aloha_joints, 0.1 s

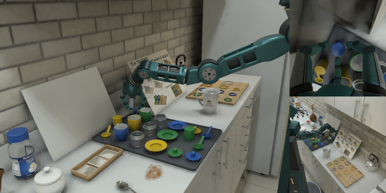R joints 30 58 40 -28 -56 -153, 621 -387 60, -1 -21 -98, -61 78 -17, 54, tips 0 -35 153, 30 18 153, -31 18 153. Torso joints 692. Base. Camera 899 746 539, -27 -90 -34, -95 30 -5
[0.515, 1.021, 0.706, -0.482, -0.982, -2.677, 0.36, 0.000, -0.035, 0.153, 0.030, 0.018, 0.153, -0.031, 0.018, 0.153, 0.692, 0.000, 0.000, 0.000]

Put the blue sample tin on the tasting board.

[0.515, 1.017, 0.676, -0.494, -0.950, -2.657, 0.36, 0.000, -0.035, 0.153, 0.030, 0.018, 0.153, -0.031, 0.018, 0.153, 0.692, 0.000, 0.000, 0.000]
